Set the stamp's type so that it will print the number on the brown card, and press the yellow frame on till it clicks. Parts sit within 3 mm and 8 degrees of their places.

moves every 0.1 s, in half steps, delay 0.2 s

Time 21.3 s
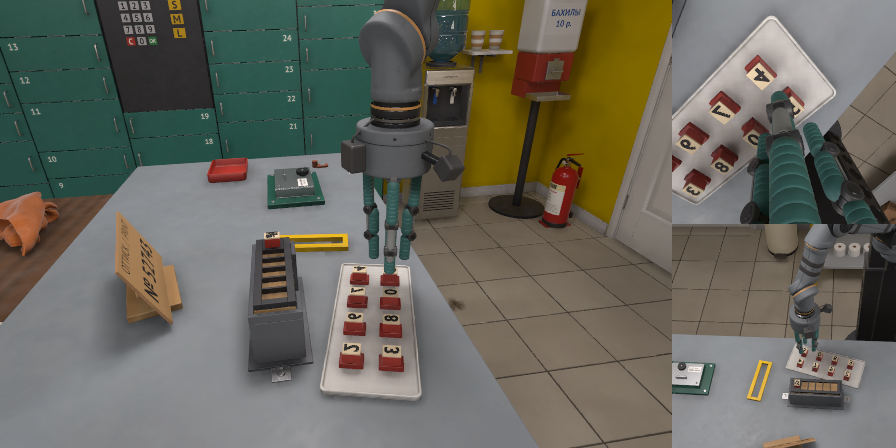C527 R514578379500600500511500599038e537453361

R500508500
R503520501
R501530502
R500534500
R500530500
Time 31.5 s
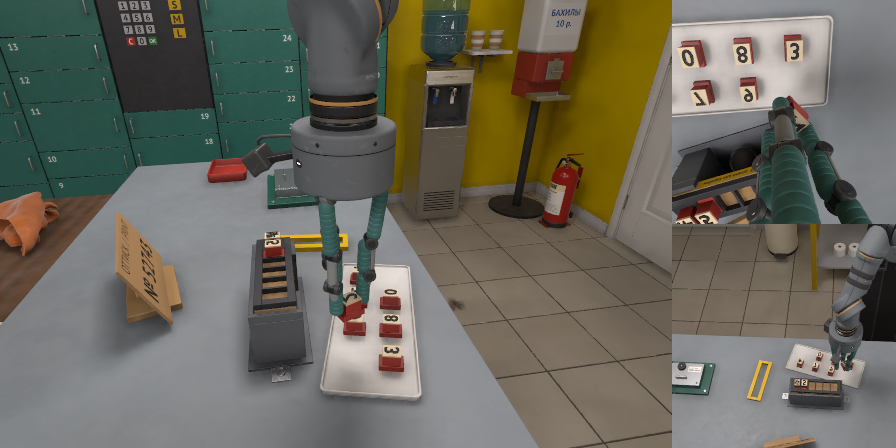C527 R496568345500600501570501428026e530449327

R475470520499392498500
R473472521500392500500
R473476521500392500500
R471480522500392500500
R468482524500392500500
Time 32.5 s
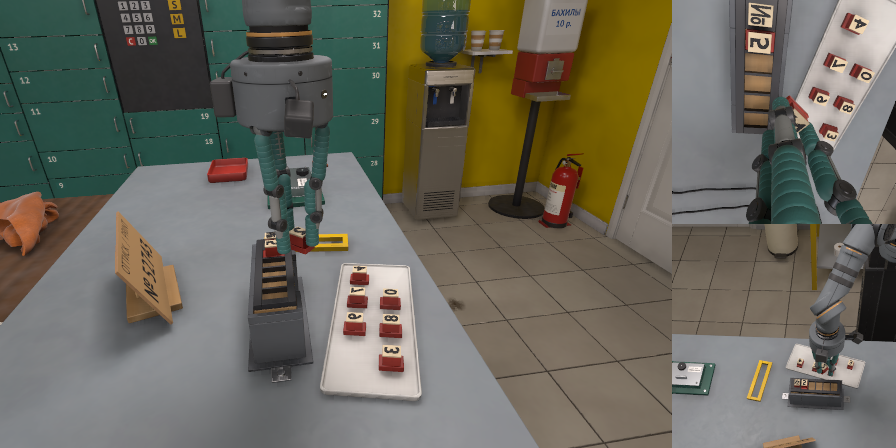C527 R481556358500600501538499592026e527451338

R468514524500424500500
R477524516500452500500
R487528510501482502500
R495518503
hold
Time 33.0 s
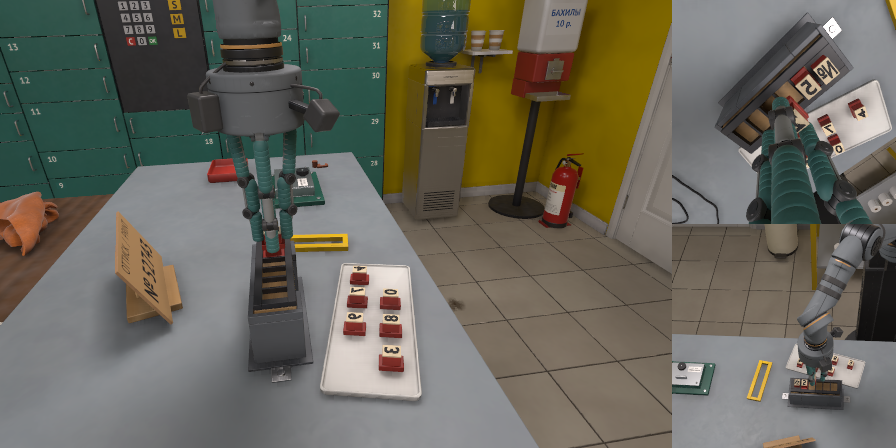C527 R474561363500600500485500599026e523460343

hold
hold
hold
R500502500
R501506502500498500500
R501510502
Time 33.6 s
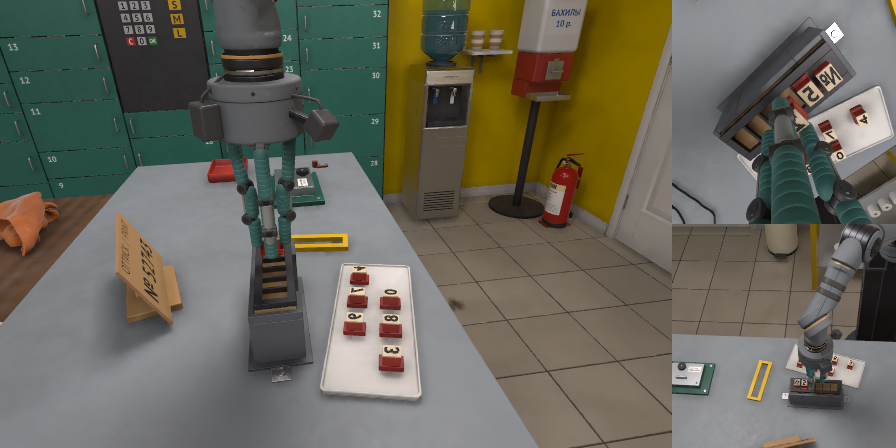C527 R474561363500600501485499599026e522460343

R501512502
R498510501
R500510500
R500510500
R500510500
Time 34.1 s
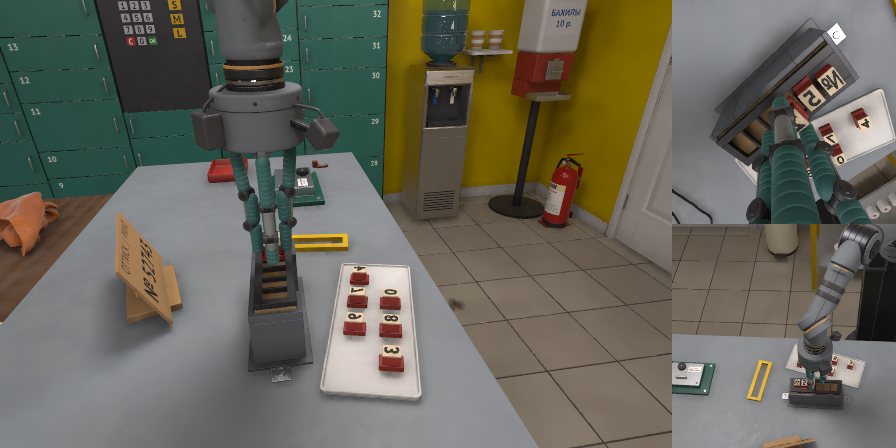C527 R474564363500600501484499599026e522461343

R500508500
R500510500
R500510500
R500510500
R500508500
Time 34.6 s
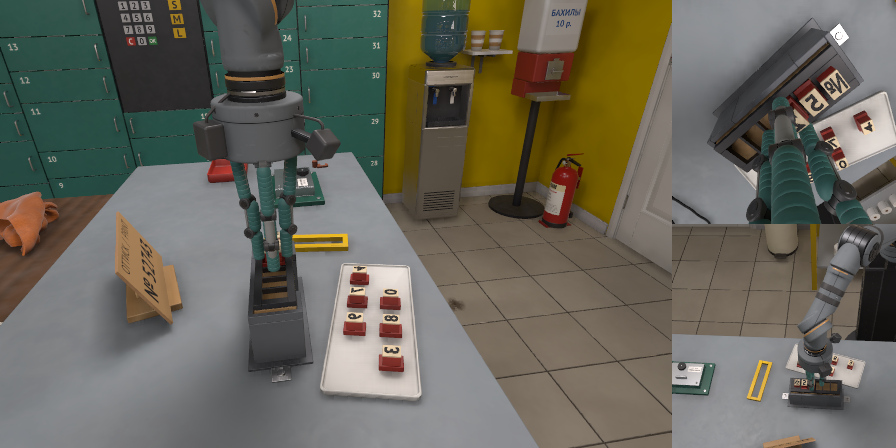C527 R474567363500600501484499599026e521463343

hold
R500500500
hold
hold
hold
hold
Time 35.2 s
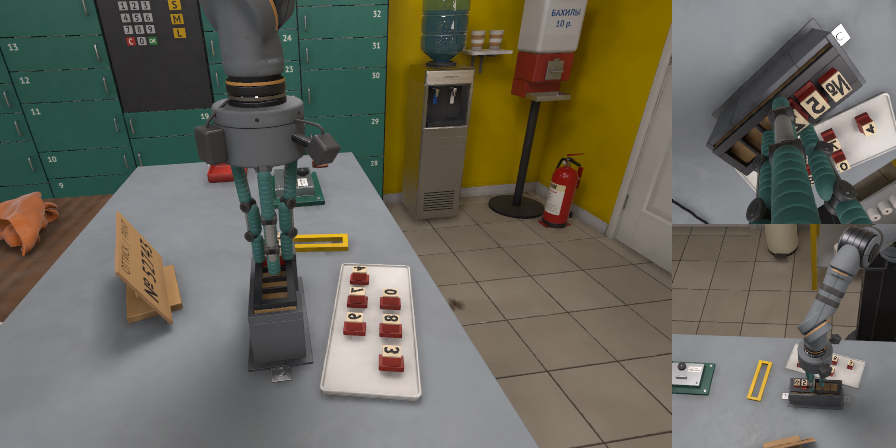C527 R474568363500600501484499599026e521463344

hold
R500500500500500500512
hold
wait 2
R500492500
R500472500
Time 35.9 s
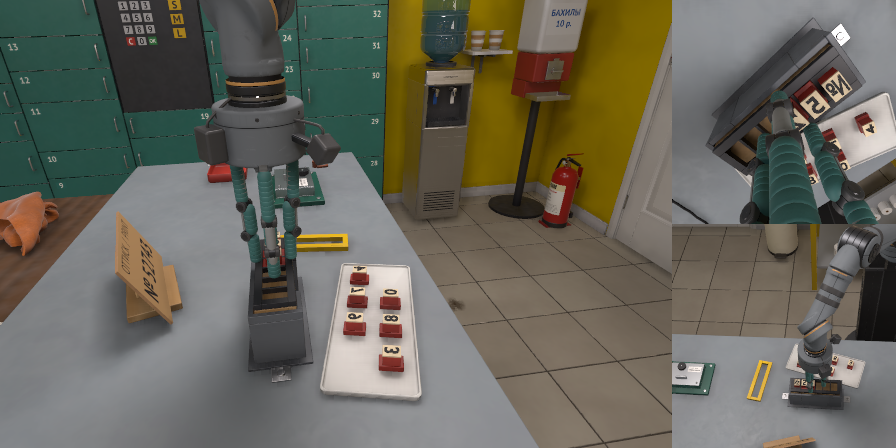C527 R474568363500600501484499599039e521463344

R513456502499504498500
R546452507497510499500
R582468511498516501500
R604506513500520500500
R605546511499522498500
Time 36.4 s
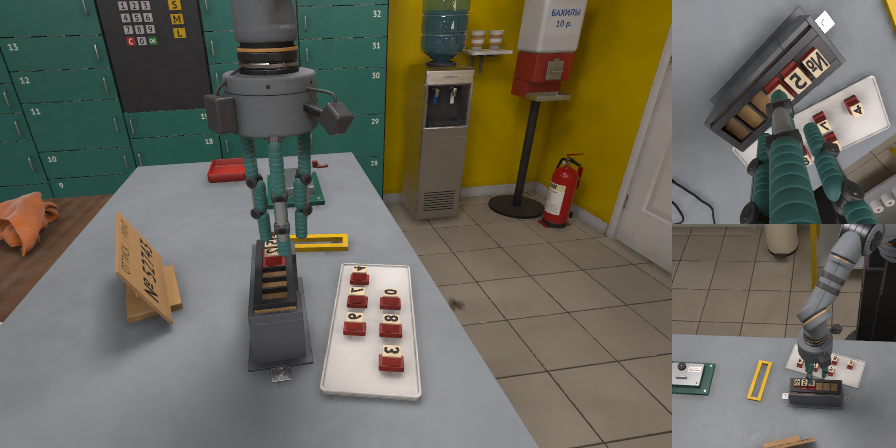C527 R483558364499600500491500600038e529452344

R581576506498522497500
R553580505498520497500
R525566503499516498500
R510544501500510500500
R502518499
